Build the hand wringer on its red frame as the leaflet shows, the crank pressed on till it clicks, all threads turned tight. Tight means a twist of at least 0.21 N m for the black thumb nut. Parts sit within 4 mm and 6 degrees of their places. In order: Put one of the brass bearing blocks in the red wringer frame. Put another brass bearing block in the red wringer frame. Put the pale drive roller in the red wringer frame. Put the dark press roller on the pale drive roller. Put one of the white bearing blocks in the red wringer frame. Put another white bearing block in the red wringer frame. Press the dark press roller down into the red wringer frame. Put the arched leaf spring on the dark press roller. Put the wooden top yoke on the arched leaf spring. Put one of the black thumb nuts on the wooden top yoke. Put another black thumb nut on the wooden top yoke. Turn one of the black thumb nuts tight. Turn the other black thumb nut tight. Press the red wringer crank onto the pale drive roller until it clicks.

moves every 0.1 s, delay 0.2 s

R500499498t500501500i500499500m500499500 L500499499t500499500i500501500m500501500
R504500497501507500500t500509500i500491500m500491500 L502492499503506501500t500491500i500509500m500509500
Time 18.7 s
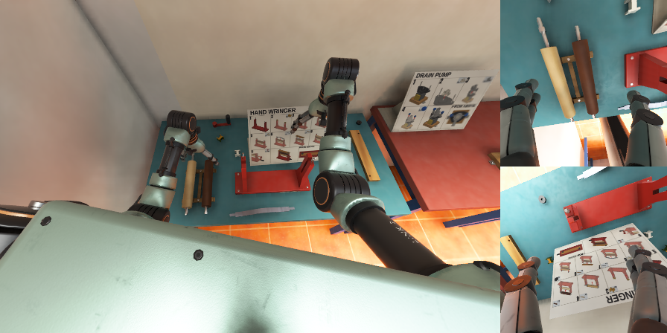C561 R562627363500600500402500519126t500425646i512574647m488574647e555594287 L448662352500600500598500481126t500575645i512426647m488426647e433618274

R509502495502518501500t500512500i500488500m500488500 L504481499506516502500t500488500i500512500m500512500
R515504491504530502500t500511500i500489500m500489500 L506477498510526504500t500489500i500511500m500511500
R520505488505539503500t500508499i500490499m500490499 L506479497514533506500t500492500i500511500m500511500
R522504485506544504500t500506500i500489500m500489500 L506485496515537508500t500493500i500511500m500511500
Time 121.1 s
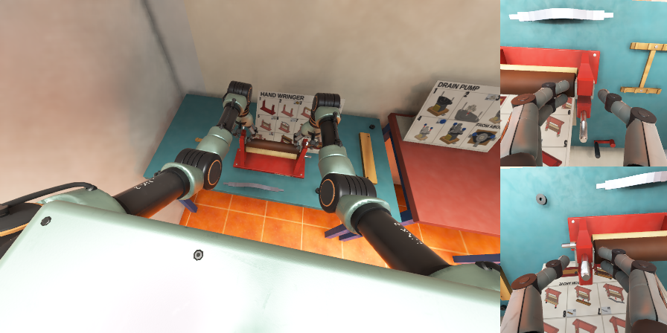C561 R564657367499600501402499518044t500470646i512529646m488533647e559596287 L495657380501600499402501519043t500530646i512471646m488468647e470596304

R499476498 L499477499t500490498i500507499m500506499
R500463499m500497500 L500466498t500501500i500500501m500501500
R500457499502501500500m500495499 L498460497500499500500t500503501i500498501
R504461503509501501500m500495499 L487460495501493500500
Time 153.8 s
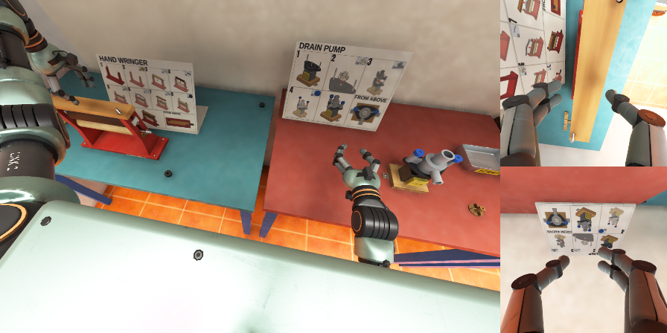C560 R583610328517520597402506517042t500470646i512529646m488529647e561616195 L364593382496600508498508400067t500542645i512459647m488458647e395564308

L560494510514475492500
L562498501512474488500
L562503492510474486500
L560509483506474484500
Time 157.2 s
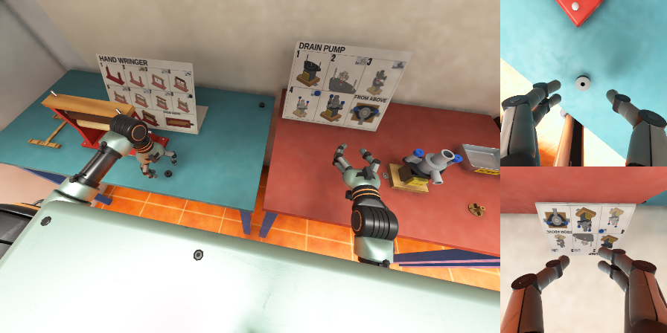C560 R583610328517520597402506517042t500470646i512529646m488529647e561616195 L416652337500600500583500556067t500543645i512459647m488458647e388598263

L500515499t500495500i500505500m500505500
L500512499i500505500m500505500
L500509499t500491499i500508499m500508499
L500504499t500478493i500517496m500517496
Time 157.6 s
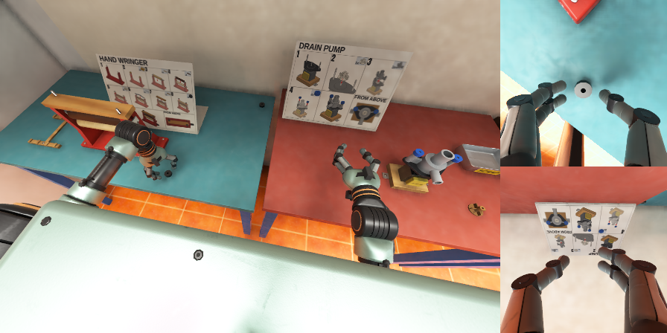C560 R583610328517520597402506517042t500470646i512529646m488529647e561616195 L416659337500600500583500556045t500530644i512468646m488468646e392602261

Lt500502500i500499500m500499500
Lm500494501
Lt500515504i500490502m500490502
Lt500506501i500496501m500496501
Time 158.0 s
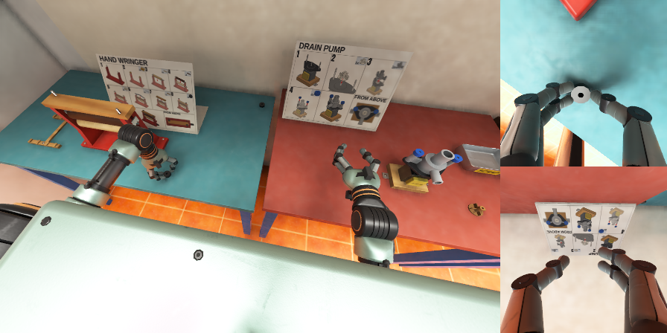C560 R583610328517520597402506517042t500470646i512529646m488529647e561616195 L416662337500600500583500556024t500519642i512478644m488477645e393603261

hold
R501498500500500499500t500498500i500502500m500502500 Lt500496500i500504500m500504500
R505488506498499496500 L499500498500501500500m500505500
R510476512497497492500t500498500 L498501497t500495500i500505500m500505500
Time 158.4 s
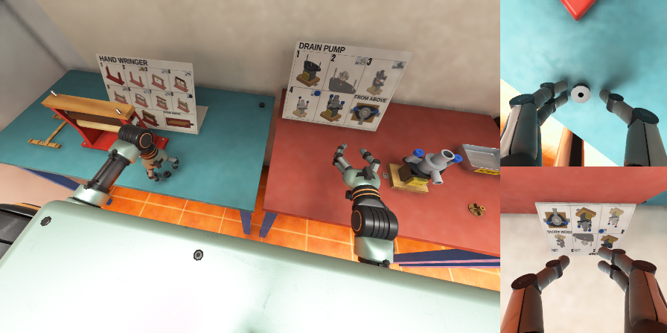C560 R583610328517520597402506517042t500470646i512529646m488529647e561616195 L416662337500600500583500556047t500533645i512469646m488468647e393603261

R516465518495495486500 Lt500495500i500504500m500505500
R520457521493494482500 Lt500495500i500504500m500505500
R521453519493495479500 L501499499t500495500i500504500m500505500
R522451515493495477500 Lt500495500i500504500m500505500
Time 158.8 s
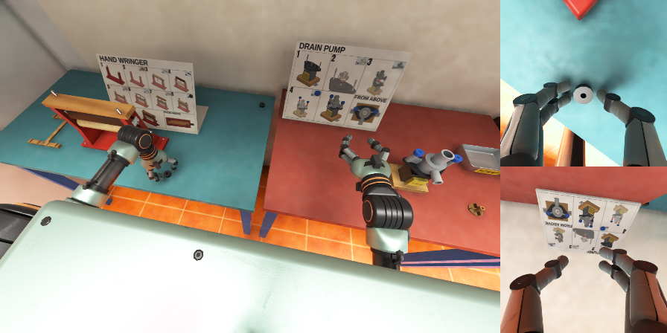C560 R587601334516522596403519512045t500468646i512531646m488531647e575619204 L415663337500600500584500555036t500527645i512474646m488474647e393602260

R521451511492496478500 Lt500495500i500504500m500505500
R522449507492497478500 Lt500495500i500504500m500505500
R522449505492497478500 Lt500495500i500504500m500505500
R521450504493496478500 Lt500501500i500504500m500500499
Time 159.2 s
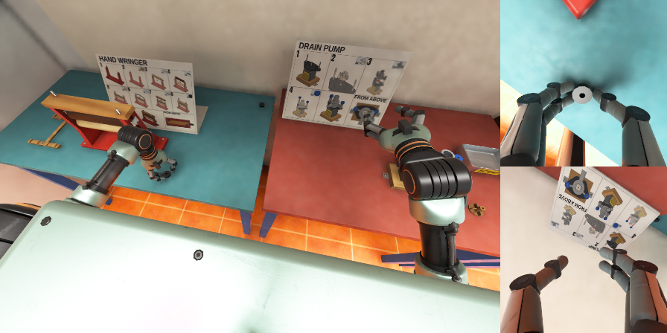C560 R595581341517528595414550500045t500468646i512531646m488531647e604611224 L415663336500600500584500555025t500521645i512478646m488479647e392602260

R519452503494495480500 Lt500496498i500503499m500504498
R515458501495495482500 L500498499t500488495i500508497m500509496
R512469498496497485500 L500491499t500480492i500512495m500514495
R510479497497499489500 L500482499t500480492i500513495m500515495
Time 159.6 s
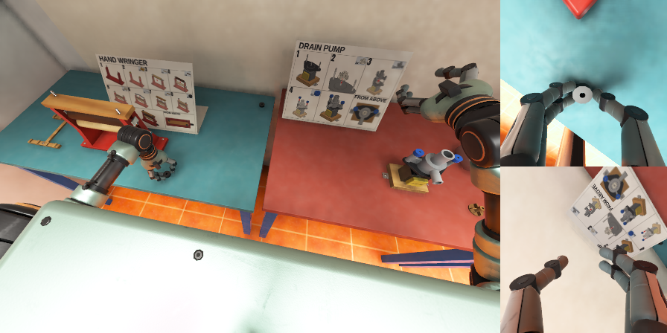C560 R605559343521532593434575489045t500468646i512531646m488531647e624593238 L415663336500600500584500555023t500521646i512481647m488481646e392602260

R506489497499500494500 L504475502500499498500
R502496498 L512472506500499496500
L528473514502498493500i500514495
L543476522503496490500
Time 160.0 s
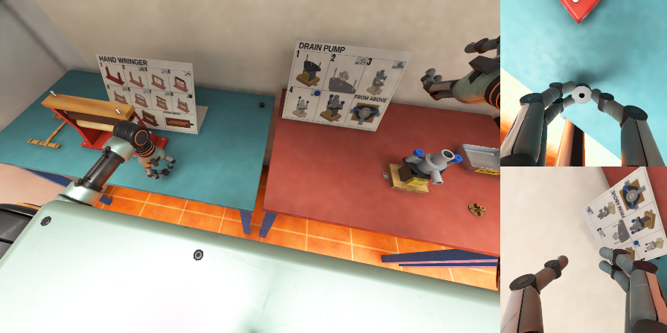C560 R609550343523533592448584483045t500468646i512531646m488531647e628585242 L416656337501600500583499556020t500518645i512481646m488482646e389599261

L550476528504495489500
L550474530505494490500
L546473532505491492500
L543473534505489493500
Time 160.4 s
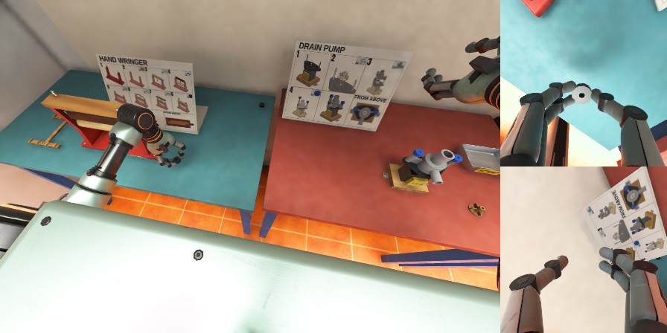C560 R609550343524532592448584484045t500468646i512531646m488531647e628586242 L432645346514599504579486559020t500518645i512481646m488482646e399605270

L542474537503488493500
L542474540501488494500
L541475540499489495500
L542475539497490495500
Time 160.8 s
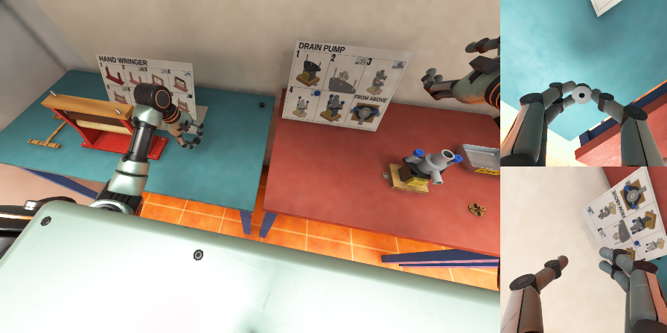C560 R609550343524532592448584484045t500468646i512531646m488531647e628586242 L452634362524596513567474570020t500518645i512481646m488482646e420611284

L544474536496492497500
L545472532496495498500
L548468528495497500500
L548465524495499501500
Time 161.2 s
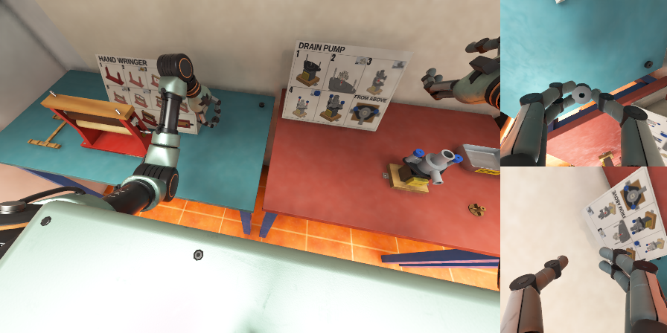C561 R609550343524532592448584484045t500468646i512531646m488531647e628585242 L471623378528595513554474580020t500518645i512481646m488482646e442604301

L547463518496501503500
L547460514498502505500
L547456510499503507500
L542455505500503509500
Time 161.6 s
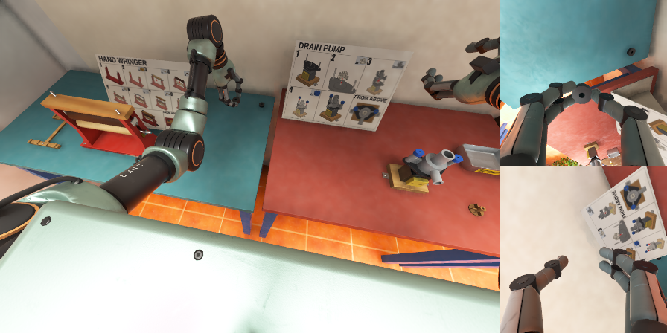C561 R609550343524532592448584484045t500468646i512531646m488531647e628585241 L492609389526596505553481583020t500518645i512481646m488482646e461586315

L536455501503503510500
L530457499504504510500
L520466498504503508500
L511476498504501506500
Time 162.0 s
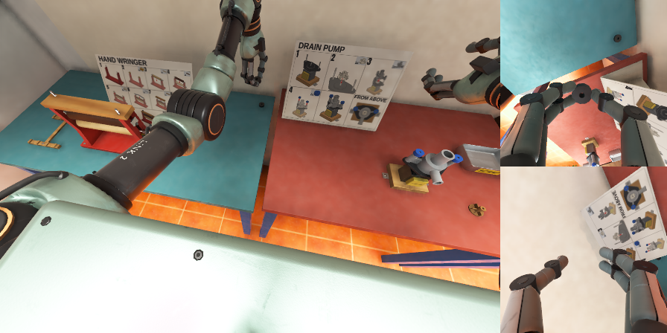C561 R609550343524532592448584484045t500468646i512531646m488531647e628585241 L510590393514599504559488580020t500518645i512481646m488482646e476562321

L504487499503500503500
hold
hold
hold
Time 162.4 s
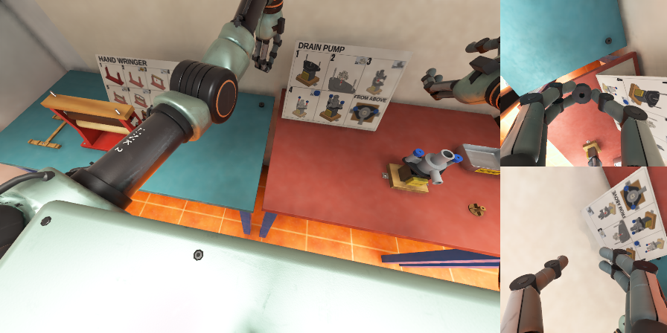C561 R609550343523532592448584484045t500468646i512531646m488531647e627585242 L517579393504600509562490578020t500518645i512481646m488482646e481550320

L499499498
hold
L498499498
R498498499 L497499498
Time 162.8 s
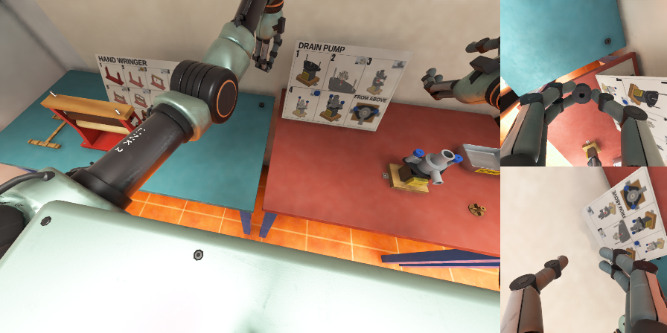C561 R609550343524532592448584484045t500468646i512531646m488531647e628585241 L517580393504599509562490578020t500518645i512481646m488482646e482550320

hold
R498499499
hold
hold
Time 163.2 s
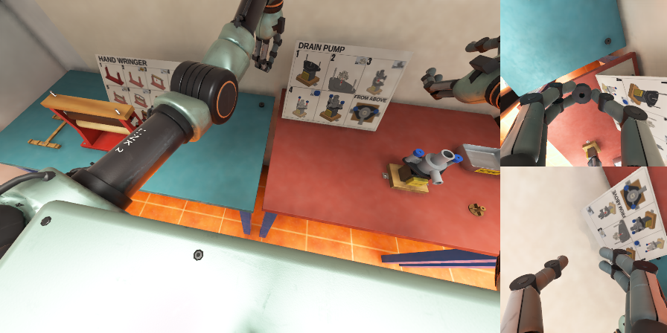C561 R608550343524532592448584484045t500468646i512531646m488531647e627586242 L517579393504599509562490578020t500518645i512481646m488482646e482551320

B500501501
B499506502
B498513505
B498521508
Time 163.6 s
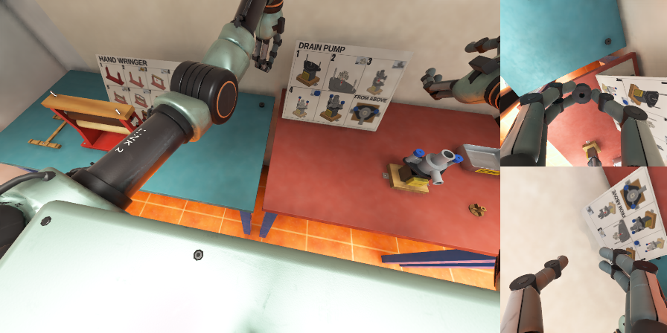C561 R608550343523532592448584484045t500468646i512531646m488531647e627586242 L517580393504599509562490578020t500518645i512481646m488482646e482551320

B497528510
B496534512
B495540515
L499499497 B494546518
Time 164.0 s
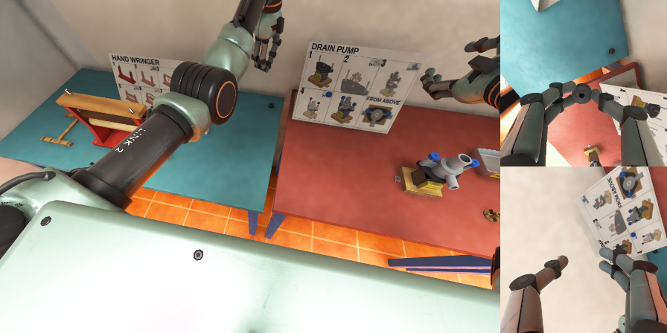C561 R608550343523532592448584484045t500468646i512531646m488531647e628587242 L516580393504599509562490578020t500518645i512481646m488482646e483551320

B493551519
Lt500482493i500515494m500513496 B492557521
B491560523
B491563524
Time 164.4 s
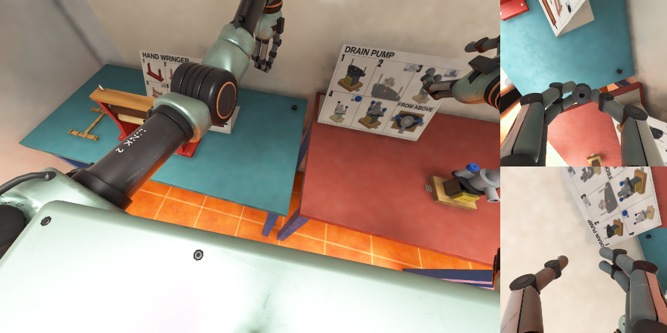C561 R608550343523532592448584484045t500468646i512531646m488531647e629586241 L516580392504599509562490578020t500518645i512481646m488482646e484551320

B491567526
B490569526
B490571527
B490573527
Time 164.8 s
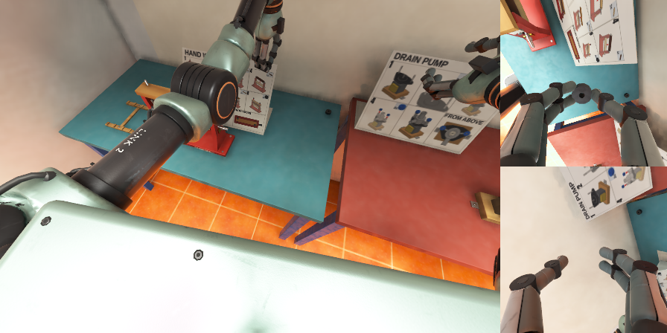C561 R608550343523532592448584484045t500468646i512531646m488531647e631586241 L516580392504599509562490578020t500518645i512481646m488482646e486551320

B490572527
B490571527
B490570527
B490568526
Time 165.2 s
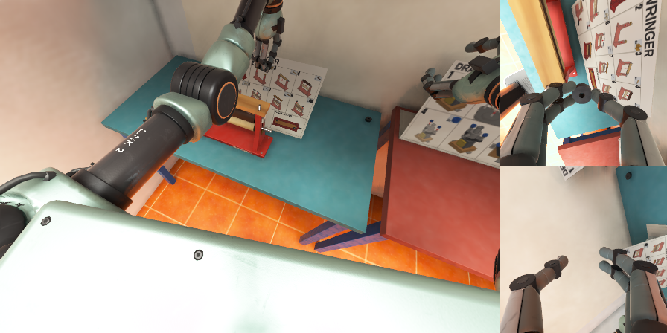C561 R608550343524532592448584484045t500468646i512531646m488531647e631586240 L517580392504599509562490578020t500518645i512481646m488482646e487551320

B491566525
B491562524
B492559523
B493554521
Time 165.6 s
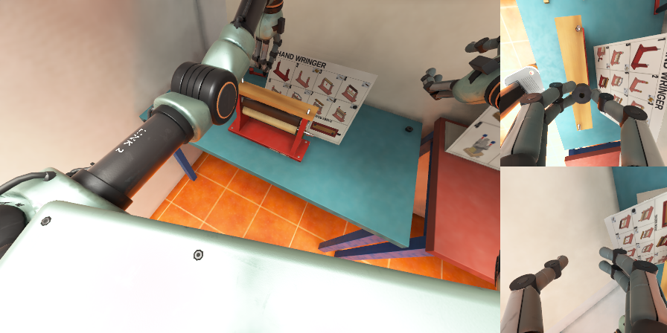C561 R608550343524532592448584484045t500468646i512531646m488531647e631586241 L517580392504599509562490578020t500518645i512481646m488482646e486551320

B493550519
B494544516
B495538514
B496532512
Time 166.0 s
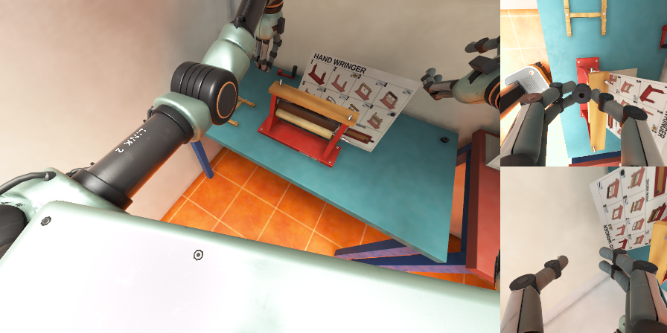C561 R608550343524532592448584484045t500468646i512531646m488531647e630586241 L517580392505599509562490578020t500518645i512481646m488482646e485551320

B497525510
L501499498500500501500 B498518507
L501499498 B499511504
hold
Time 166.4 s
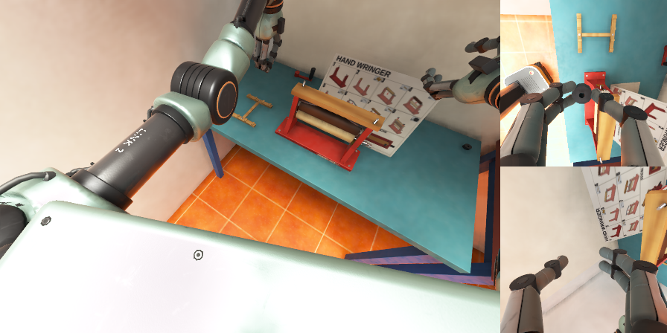C561 R609550343524532592449584484045t500468646i512531646m488531647e629586242 L517580392505599509562490578020t500518645i512481646m488482646e484551320

B504499500
B511494500
B519491500
B527488501
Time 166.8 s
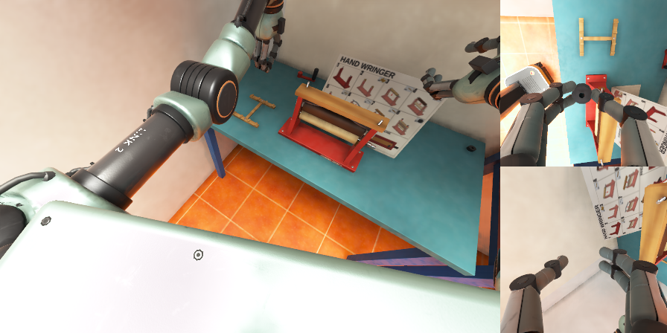C560 R608549343524532592448584484045t500468646i512531646m488531647e627586243 L517579393504599509562490578020t500518645i512481646m488482646e482551320

B534485501
B541482500
B547479500
B552477500
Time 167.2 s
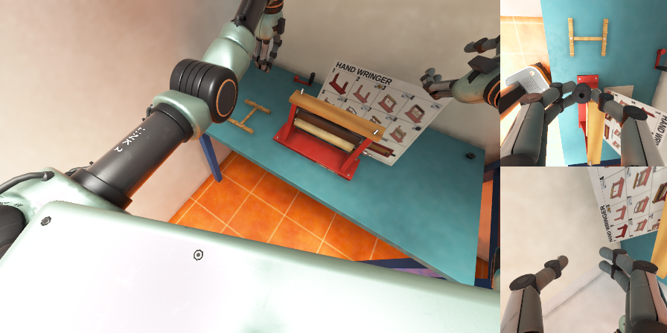C560 R609550343524532592448584484045t500468646i512531646m488531647e627587243 L517580393504600509562490578020t500518645i512481646m488482646e482550321

B554476501
B559474501
R499499500 B559473501
B560473500
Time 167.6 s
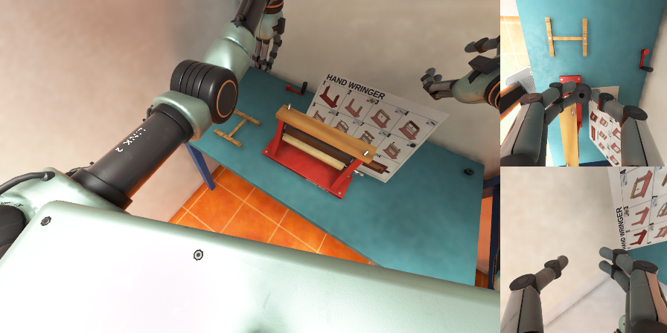C560 R608550343524532592448584484045t500468646i512531646m488531647e625586240 L517580393504600509562491578020t500518645i512481646m488482646e480550318

B562473500
B559474500
B557474501
B554476501
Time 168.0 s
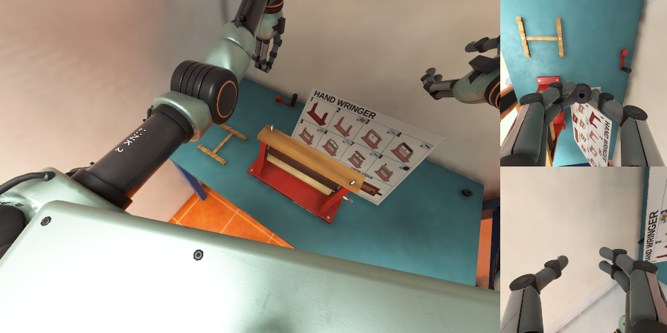C561 R608550343523532592448584484045t500468646i512531646m488531647e627586242 L517580392504600509562491578020t500518645i512481646m488482646e482550320

B550478501
B544480500
B538483500
B531487500
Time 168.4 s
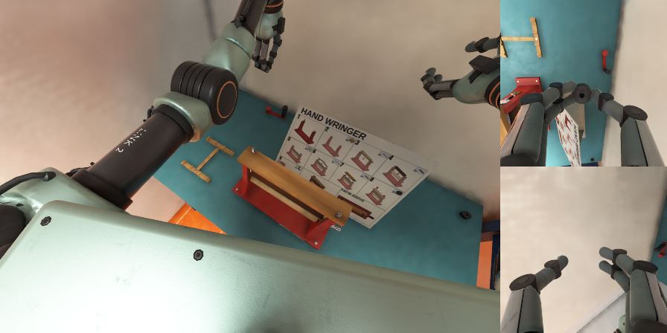C561 R608550343523532592448584484045t500468646i512531646m488531647e625586239 L516580392504600509562491578020t500518645i512481646m488482646e480551317

B525489500
B517492500
B509496501
hold
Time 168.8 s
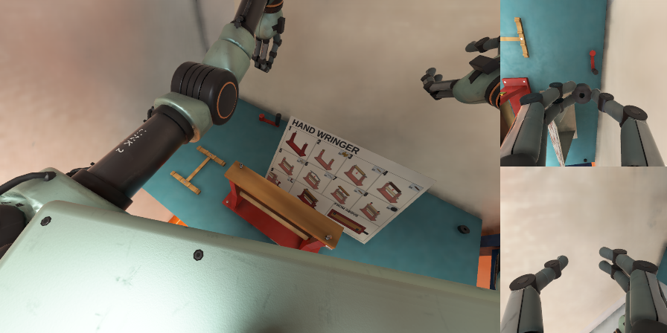C561 R608550342523532592448584484045t500468646i512531646m488531647e626586241 L516580392504600509562491578020t500518645i512481646m488482646e481551318

hold
hold
hold
hold
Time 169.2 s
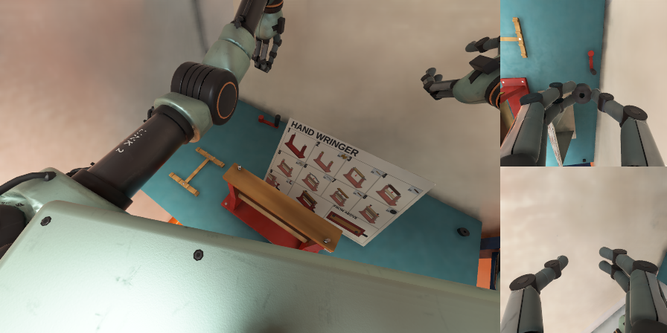C560 R608549343524532592448584484045t500468646i512531646m488531647e627586243 L517579392504600509562490578020t500518645i512481646m488482646e482551320

hold
hold
hold
hold
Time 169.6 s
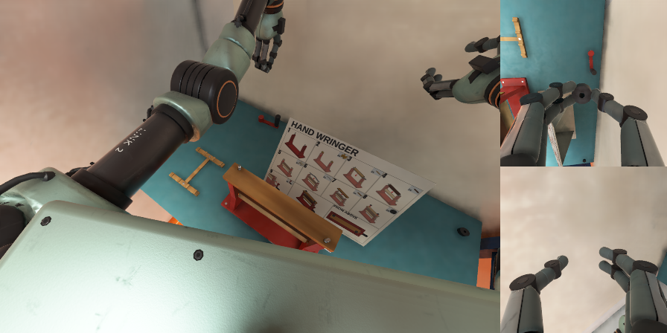C561 R608550343523532592448584484045t500468646i512531646m488531647e627586242 L517580392504600509562491578020t500518645i512481646m488482646e482550320

hold
R509511496495502499500
R519524492489505499500
R529533487483507502500
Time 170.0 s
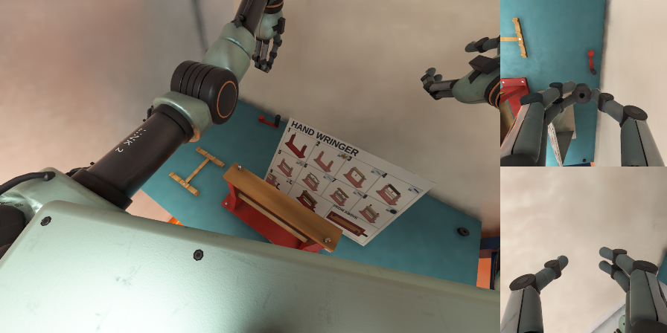C561 R609550343524533591448584483045t500468646i512531646m488531647e627586243 L517580392504600509562491578020t500518645i512481646m488482646e482551320

R536539482478510505500
R539542478475512508500
R537542476475512510500
R536542474475511511500
